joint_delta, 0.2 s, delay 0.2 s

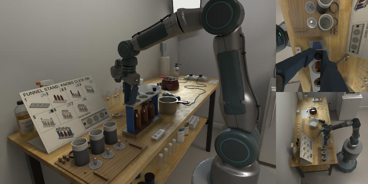R joints 5 6 105 -3 61 110, 510 -51 190, 13 -6 -99, 91 -38 15, 20. Torso joints 107. Base. Camera 29 628 484, 50 -81 -29, -86 -52 -4

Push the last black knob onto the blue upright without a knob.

R499497496499507501480 B500500500
